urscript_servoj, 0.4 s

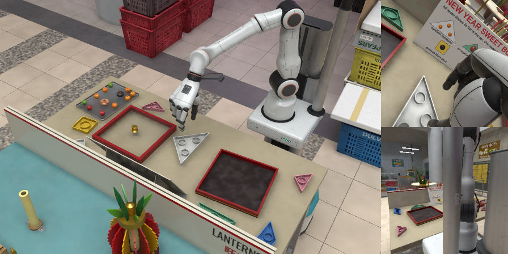R joints 44 0 120 29 47 -86, 491 -263 152, 0 0 -100, 100 3 0, 44, tips 22 21 177, 22 112 178, 9 62 106, -14 57 94, -30 55 85. Torso joints 440. Base. Camera 1664 502 1348, -63 -41 -66, -56 83 2
servoj([0.7699, 0.0020, 2.0909, 0.5148, 0.8225, -1.5001])
rq_move(172)
set_thumb([0.022, 0.021, 0.177])
set_index([0.022, 0.112, 0.178])
set_middle([0.009, 0.062, 0.106])
set_ring([-0.014, 0.057, 0.094])
set_little([-0.030, 0.055, 0.085])
set_torso([0.440])
set_base([0.000, 0.000, 0.0000])

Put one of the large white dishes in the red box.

servoj([0.7713, -0.0045, 2.0859, 0.5049, 0.8317, -1.4949])
set_torso([0.397])
